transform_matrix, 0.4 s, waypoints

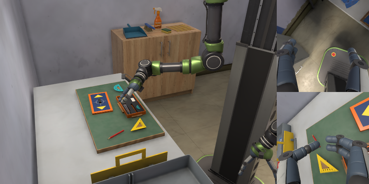R 449 -422 895, 74 -11 -66, -51 -73 -45, 13, tips 0 -15 130, 12 14 131, -12 14 131. L 209 214 688, 40 27 -88, 24 -95 -19, 126, tips 0 75 145, 12 -74 147, -12 -74 147. Camera 1112 374 1555, -61 -62 -50, -71 70 0
right matrix: 0.434 -0.510 0.743 0.449 -0.669 -0.735 -0.114 -0.422 0.604 -0.447 -0.660 0.895; gripper: 0.013; thumb: 0.000 -0.015 0.130; index: 0.012 0.014 0.131; middle: -0.012 0.014 0.131
left matrix: 0.886 0.237 0.398 0.209 0.133 -0.953 0.271 0.214 0.443 -0.187 -0.877 0.688; gripper: 0.126; thumb: 0.000 0.075 0.145; index: 0.012 -0.074 0.147; middle: -0.012 -0.074 0.147

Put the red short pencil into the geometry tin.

right matrix: 0.816 -0.159 0.556 0.538 -0.215 -0.976 0.036 -0.373 0.537 -0.149 -0.830 0.862; index: 0.012 0.015 0.131
left matrix: 0.887 0.237 0.397 0.210 0.133 -0.953 0.271 0.214 0.443 -0.187 -0.877 0.688
